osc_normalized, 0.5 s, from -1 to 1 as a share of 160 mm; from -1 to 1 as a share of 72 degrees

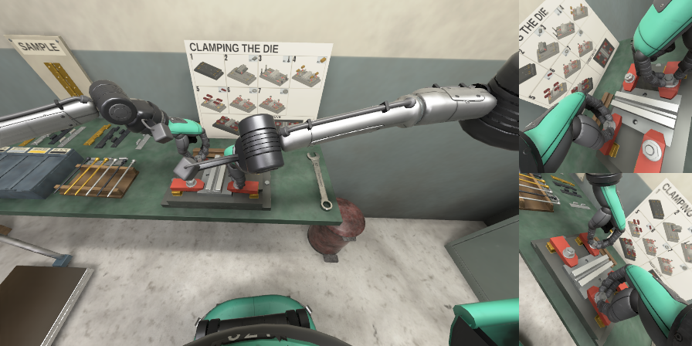R 413 16 83, 0 0 -100, 96 29 0, 12, tips 15 35 124, 23 62 125, 6 60 124, -10 41 57, -21 41 52. L 510 130 83, 0 1 -100, -71 70 1, 12, tips 16 -34 124, 24 -59 125, 6 -62 125, -10 -41 57, -21 -41 52. Base. Camera 142 -8 429, 64 -7 -76, -9 -100 1

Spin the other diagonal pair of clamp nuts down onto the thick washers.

[-0.003, 0.011, 0.002, 0.003, 0.004, -0.744, 1.00, 0.005, 0.020, -0.006, -0.002, -0.010, 0.001, 0.000, -0.007, 0.000, 0.002, 0.011, -0.003, 0.000, 0.000, 0.000, 0.004, 0.001, 0.006, 0.000, 0.002, -0.734, 1.00, -0.003, -0.017, -0.008, 0.001, 0.001, -0.002, -0.001, 0.005, -0.007, 0.002, -0.012, -0.007, -0.003, -0.007, -0.004, 0.000, 0.000, 0.000]
